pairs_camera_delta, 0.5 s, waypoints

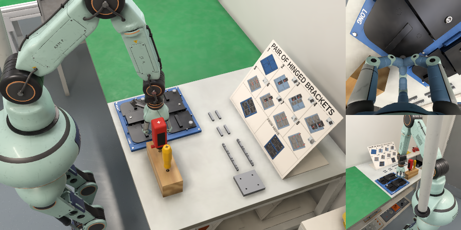R -58 62 1423, 2 66 75, 82 -44 37, 0, tips 0 -7 132, 7 3 132, -7 3 132. Base. Camera 1927, -1 -67 -74

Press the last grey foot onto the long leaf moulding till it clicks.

position x=+0 y=+8 z=+9 rotation rx=+0.0 ry=-0.2 rz=+0.2 grip=+14 thumb thumb_x=+0 thumb_y=+17 thumb_z=-13 index index_x=-23 index_y=-12 index_z=-21 middle middle_x=+23 middle_y=-12 middle_z=-22 | base forward=+0 left=+0 turn_left=+0.0
